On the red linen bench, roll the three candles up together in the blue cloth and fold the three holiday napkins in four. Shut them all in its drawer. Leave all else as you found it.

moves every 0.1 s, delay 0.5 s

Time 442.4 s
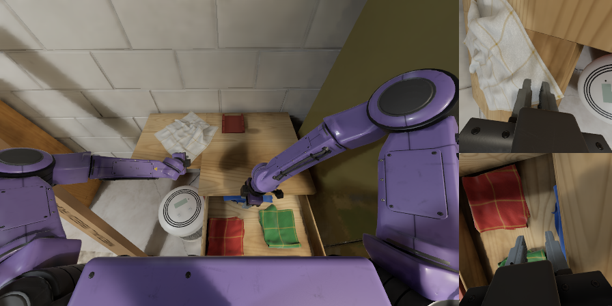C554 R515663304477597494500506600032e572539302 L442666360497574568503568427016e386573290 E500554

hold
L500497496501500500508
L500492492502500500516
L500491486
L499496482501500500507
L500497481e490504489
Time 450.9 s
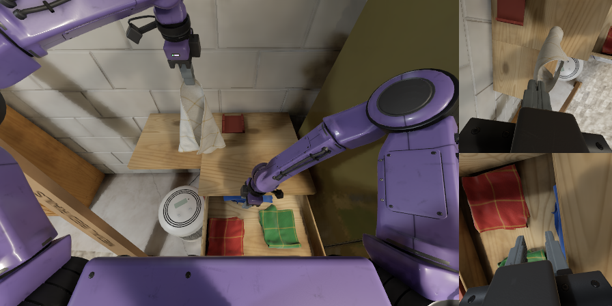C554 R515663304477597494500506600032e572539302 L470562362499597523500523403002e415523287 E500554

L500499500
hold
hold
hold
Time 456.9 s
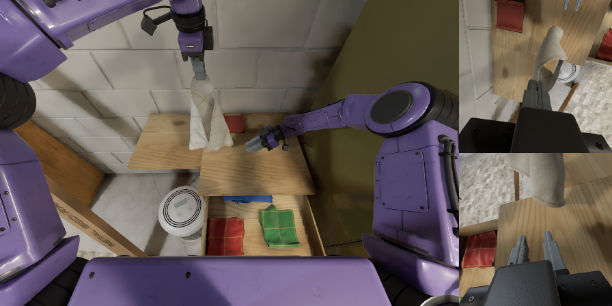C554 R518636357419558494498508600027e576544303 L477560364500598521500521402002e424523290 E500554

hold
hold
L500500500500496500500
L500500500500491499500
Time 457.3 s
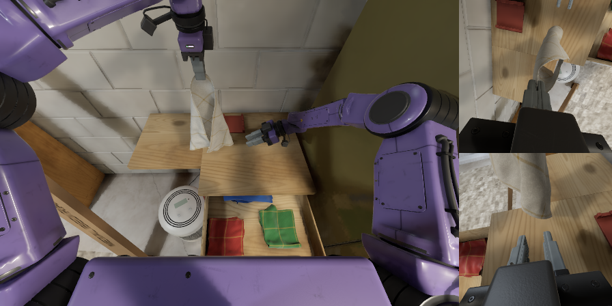C554 R518632362415553500500500600027e576544303 L477559364500598521500521402002e424523290 E500554

L500499500500486497500
L500499500500483496500
L500500500500480495500e501497498
L500500499500478495500
L500500499500476495500
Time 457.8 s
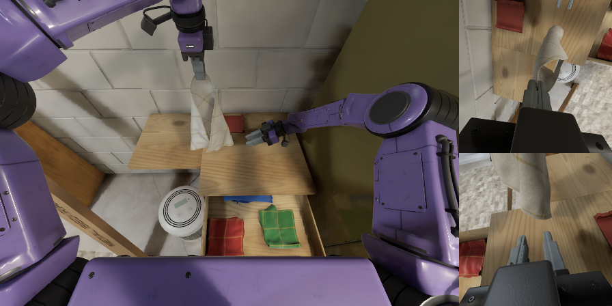C554 R518632362415553500500500600027e576544303 L477560364500598521501521402002e424523290 E500554

L500500500500474495500
L500500500500472494500
L500500500500471494500
L500499500500470493500e504495495
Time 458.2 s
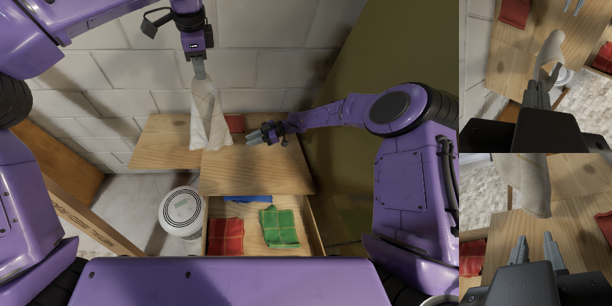C554 R518632362415553500500500600027e576544303 L477559364500598521520521404002e425521289 E500554

L500500499500469493500
L500500500500469493500
L500500499500469493500
L500500500500469494500
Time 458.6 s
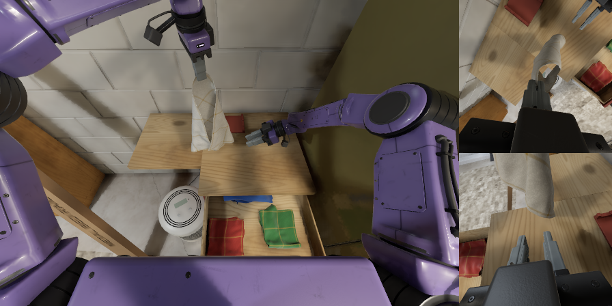C554 R518632362415553500500500600027e576544303 L477560364500598521548518414002e426519287 E500554

L501499499500470494500
L501499500500471494500e506496495
L500499500500472494500
L500500500500473494500
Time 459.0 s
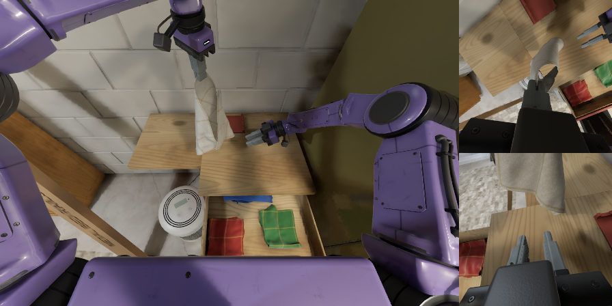C554 R518632362415553500500500600027e576544303 L477560364500598521579513441002e429517285 E500554

L500500500500475495500
L500500500500477495500
L500500499501480496500
L500500499501482496500
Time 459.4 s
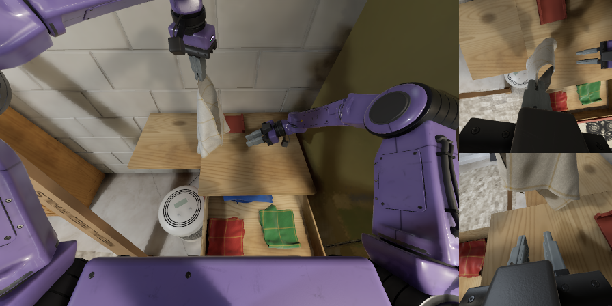C554 R518632362415553500500500600027e576544303 L477559364500598521596506472002e431515283 E500554

L500500500500486497500
L500499500500491498500
L500499500500495499500
hold
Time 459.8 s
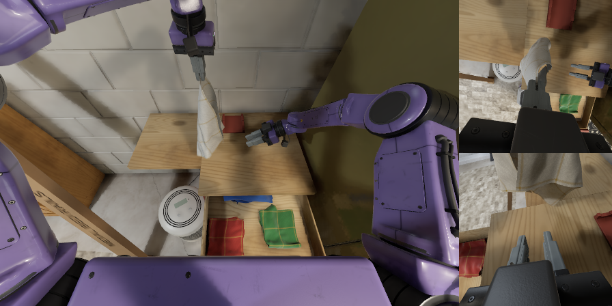C554 R518632362415553500500500600027e576544303 L477560364500598521600500501002e433514281 E500554

hold
hold
hold
L500500500
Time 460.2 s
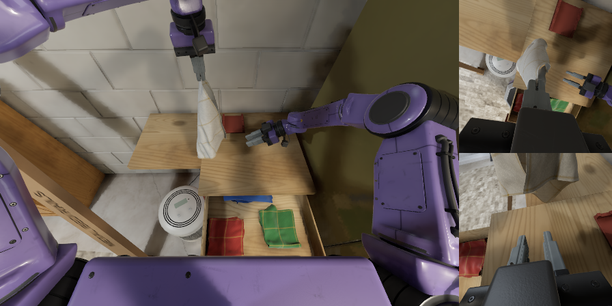C554 R518632362415553500500500600027e576544303 L477559364500598521599497516002e435513280 E500554

hold
hold
hold
hold
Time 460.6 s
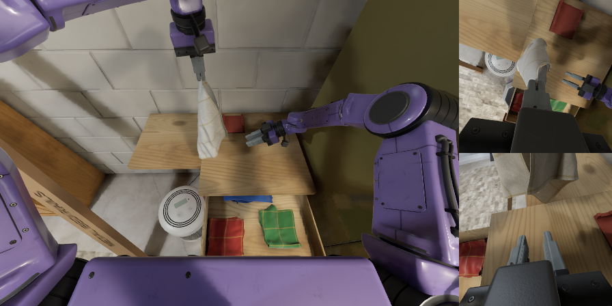C554 R518632362415553500500500600027e576544303 L477559364500598521598497517002e435513280 E500554

hold
hold
hold
hold
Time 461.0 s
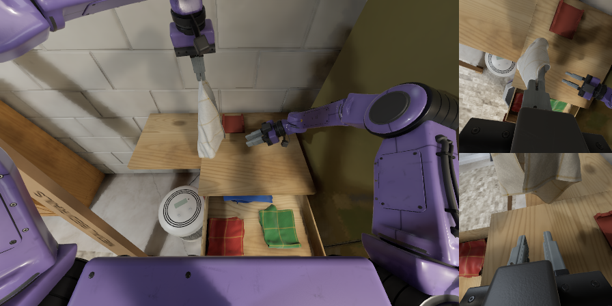C554 R518632362415553500500500600027e576544303 L477560364500598521598497517002e435513280 E500554

hold
hold
hold
hold
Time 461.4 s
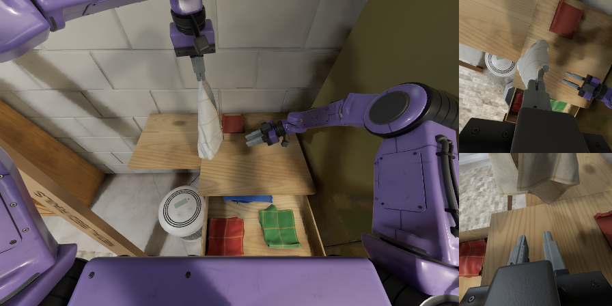C554 R518632362415553500500500600027e576544303 L477560364500598521598497517002e435513280 E500554

hold
hold
hold
hold
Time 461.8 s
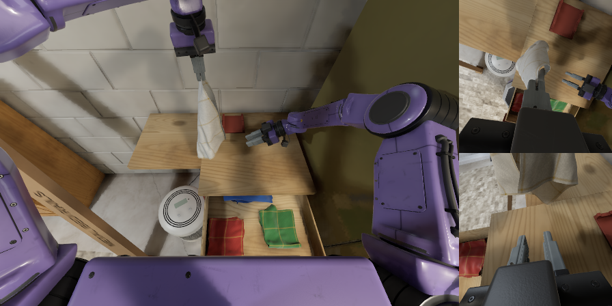C554 R518632362415553500500500600027e576544303 L477560364500598521598497517002e435513280 E500554

hold
hold
hold
hold
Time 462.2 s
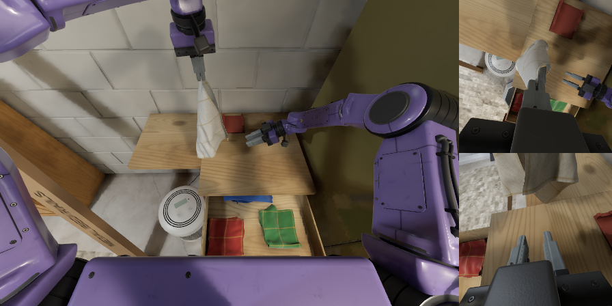C554 R518632362415553500500500600027e576544303 L477560364500598521598497517002e435513280 E500554

hold
hold
hold
hold
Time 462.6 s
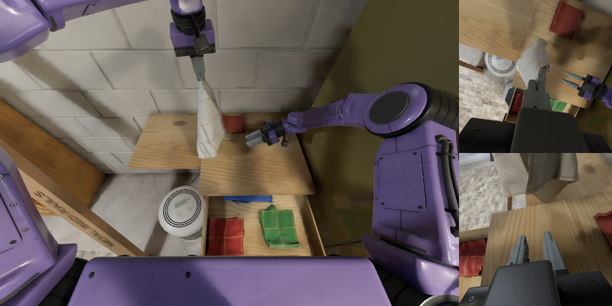C554 R518632362415553500500500600027e576544303 L477560364500598521598497517002e435513280 E500554

hold
hold
hold
hold
